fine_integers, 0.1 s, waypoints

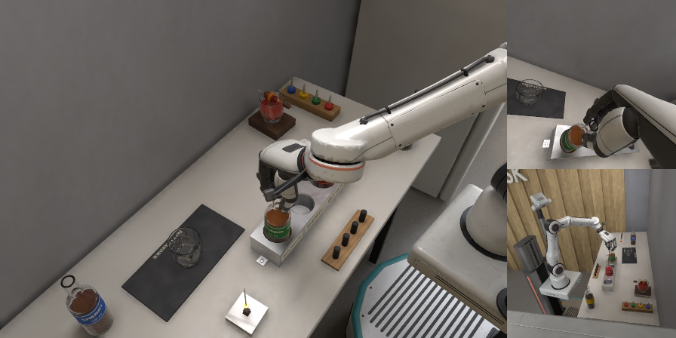R 433 395 192, 2 0 -100, 96 -29 2, 20, tips 21 45 177, 34 86 178, 8 85 177, -14 61 79, -31 59 72. Base. Camera 54 809 916, 50 -45 -74, -69 -72 -3
43287,39461,19205,25198,18613,267,1976,2102,4476,17674,3445,8625,17849,848,8539,17733,-1422,6104,7935,-3149,5937,7190,0,0,0

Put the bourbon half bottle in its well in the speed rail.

43227,39412,19103,25209,18615,229,2257,2102,4330,17675,3431,8741,17841,849,8791,17736,-1441,6138,7920,-3037,5908,7324,-2,1,1
